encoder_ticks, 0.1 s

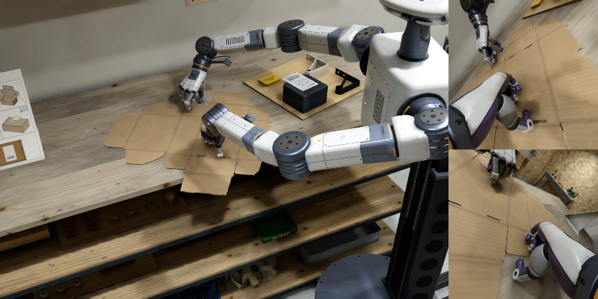R joints 63 58 -70 43 129 -67 -85, 601 -498 0, 8 10 -99, 59 80 13, 29, tips 16 16 107, 16 77 108, 6 43 74, -10 40 66, -22 39 59. L joints 74 -11 -90 49 96 -50 -36, 544 -230 -1, 2 1 -100, -3 100 1, 29, tips 16 -16 107, 16 -77 107, 6 -44 74, -10 -40 67, -21 -39 60. Torso joints 693. Base. Camera 671 1233 1121, -8 -79 -61, -99 12 -3
2763,2711,1247,2542,3512,1284,1081,29,16,16,107,16,77,108,6,43,74,-10,40,66,-22,39,59,2887,1922,1027,2607,3137,1475,1637,29,16,-16,107,16,-77,107,6,-44,74,-10,-40,67,-21,-39,60,693,0,0,2048

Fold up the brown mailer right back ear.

2764,2692,1245,2522,3511,1286,1078,29,16,16,107,16,78,108,6,43,75,-10,40,66,-21,39,59,2868,1908,1027,2571,3143,1476,1609,30,18,-16,107,15,-79,109,6,-44,74,-10,-41,66,-21,-39,59,692,0,0,2048
